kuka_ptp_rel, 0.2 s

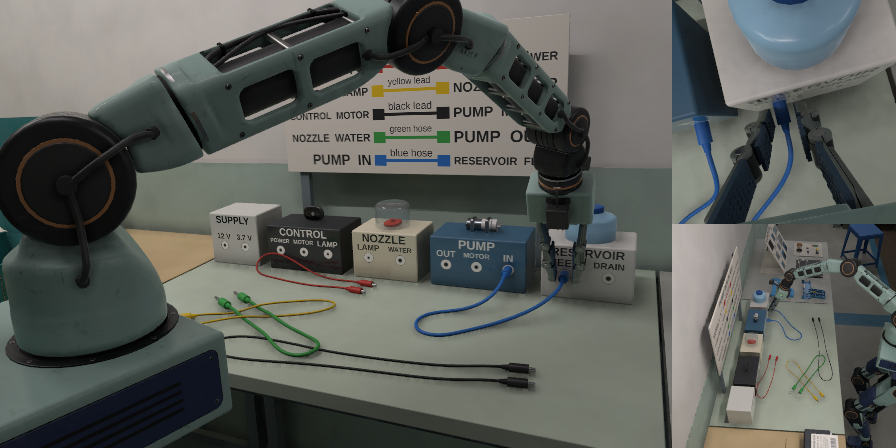R joints 25 66 23 57 -13 38 -27, 777 -132 64, 40 10 -91, 28 -96 1, 26. Torso joints 368. Base. Camera -185 -524 416, 70 67 -25, 68 -73 -6

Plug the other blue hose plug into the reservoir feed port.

PTP_REL {A1 0.02, A2 -0.25, A3 -0.01, A4 0.31, A5 0.01, A6 -0.09, A7 0.08}
GRIP(30.6)
SET_base({forward -0.3, left -0.1, turn_left -0.04})
